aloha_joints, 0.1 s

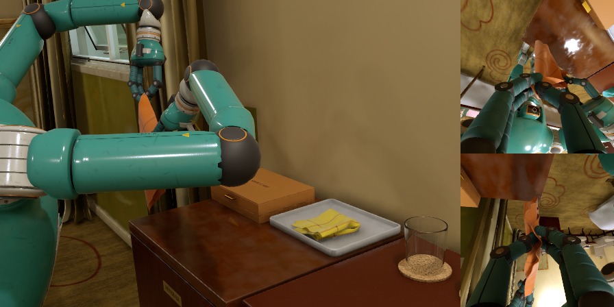R joints 95 49 -49 106 109 -69 -117, 430 54 228, -15 68 -72, -98 -21 1, 0, tips 0 -6 145, 12 3 147, -12 3 147. L joints 152 70 -115 89 -35 93 -15, 448 184 324, -25 -20 -95, 56 -83 3, 0, tips 0 -1 144, 12 0 145, -12 -4 147. Torso joints 421. Base. Camera -34 -1065 520, 48 84 -26, 86 -51 -7
[2.656, 1.221, -2.006, 1.559, -0.617, 1.618, -0.267, 0.00, 0.000, -0.001, 0.144, 0.012, 0.000, 0.145, -0.012, -0.004, 0.147, 1.650, 0.864, -0.850, 1.854, 1.900, -1.212, -2.034, 0.00, 0.000, -0.006, 0.145, 0.012, 0.003, 0.147, -0.012, 0.003, 0.147, 0.421, 0.000, 0.000, 0.000]

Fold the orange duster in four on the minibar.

[2.646, 1.281, -1.979, 1.621, -0.660, 1.578, -0.112, 0.00, 0.000, -0.028, 0.124, 0.012, 0.019, 0.133, -0.012, 0.020, 0.132, 1.702, 0.867, -0.872, 1.858, 1.887, -1.248, -1.968, 0.00, 0.000, 0.024, 0.125, 0.012, -0.022, 0.132, -0.012, -0.023, 0.132, 0.422, 0.000, 0.000, 0.000]
